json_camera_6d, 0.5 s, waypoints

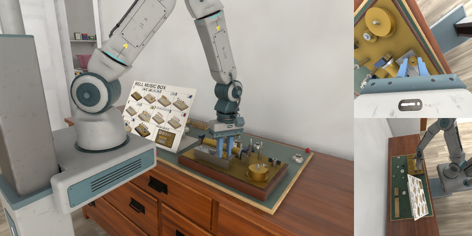R 167 122 780, 0 95 31, -95 10 -29, 24. Base. Camera 462, 0 -95 -31
{"arm": {"position": [0.167, 0.122, 0.780], "rotation": [0.311, 0.297, -0.903, -0.950, 0.101, -0.294], "gripper": 0.024}, "base": [0.000, 0.000, 0.000]}

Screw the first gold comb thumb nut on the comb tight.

{"arm": {"position": [0.165, 0.122, 0.777], "rotation": [-0.732, 0.210, -0.649, -0.682, -0.224, 0.697], "gripper": 0.000}, "base": [0.000, 0.000, -0.001]}
